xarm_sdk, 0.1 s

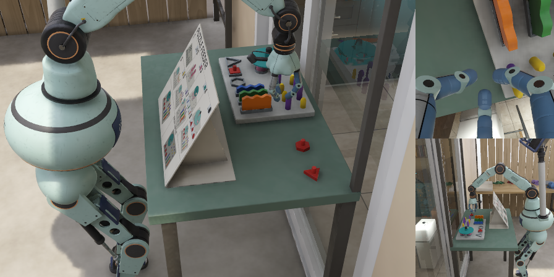R 562 -57 109, 0 1 -100, 75 66 1, 22, tips 0 -19 146, 17 10 146, -16 9 146. Base. Camera 219 -1295 978, 7 77 -63, 99 -12 -3
arm.set_servo_cartesian([561.7, -56.6, 109.1, 179.6, -0.2, 131.3])
arm.set_gripper_position(132)
arm.move_thumb(0.0, -18.9, 146.1)
arm.move_index(16.9, 9.7, 146.1)
arm.move_middle(-16.3, 9.4, 146.2)
base.move(0.0, 0.0, 0.0)

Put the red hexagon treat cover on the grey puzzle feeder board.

arm.set_servo_cartesian([578.5, -107.7, 96.0, 179.8, -0.2, 124.9])
arm.move_thumb(0.0, -19.0, 146.1)
arm.move_index(16.8, 9.8, 146.1)
arm.move_middle(-16.2, 9.3, 146.2)
base.move(-0.1, 0.1, 0.0)
